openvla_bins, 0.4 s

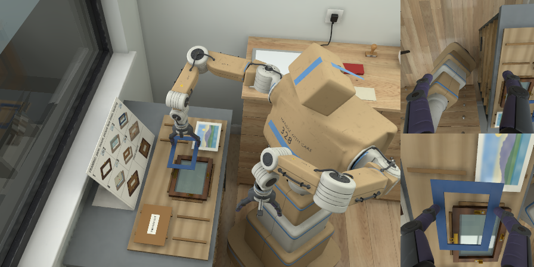R -69 48 1830, 8 59 80, 99 6 -14, 101, tips 0 -59 146, 0 58 146. L 209 277 1411, 3 64 77, -99 -9 11, 126, tips 0 75 146, 0 -74 147. Base. Camera 1531, -3 -64 -77

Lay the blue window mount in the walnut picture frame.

156 171 101 134 126 130 173 128 128 128 128 128 128 128 128 128 128 128 128 255 128 128 128 128 128 128 128 128 128
